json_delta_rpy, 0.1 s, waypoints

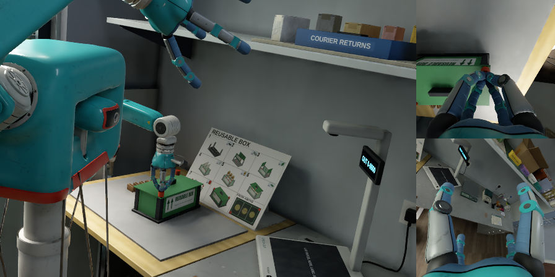R 409 -304 695, 75 51 -43, 54 -84 -4, 126, tips 0 -73 123, 72 0 123, 0 72 123, -72 0 123. L 193 464 143, 1 1 -100, 26 -97 -1, 2, tips 0 7 124, 8 0 125, 0 -8 124, -7 0 125. Base. Camera 486 -1010 730, -10 96 -26, 98 14 12

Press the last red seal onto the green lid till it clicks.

{"right": {"position": {"x": -0.2, "y": 0.2, "z": -0.2}}, "left": {"position": {"x": 0.0, "y": 0.0, "z": -3.7}, "rotation": {"roll": -0.7, "pitch": 0.4, "yaw": 0.5}, "grip": 0.00, "thumb": {"thumb_x": 0.0, "thumb_y": -6.5, "thumb_z": -3.5}, "index": {"index_x": -8.0, "index_y": 0.0, "index_z": -5.0}, "middle": {"middle_x": 0.0, "middle_y": 7.7, "middle_z": -4.1}, "ring": {"ring_x": 9.4, "ring_y": 0.0, "ring_z": -4.9}}}
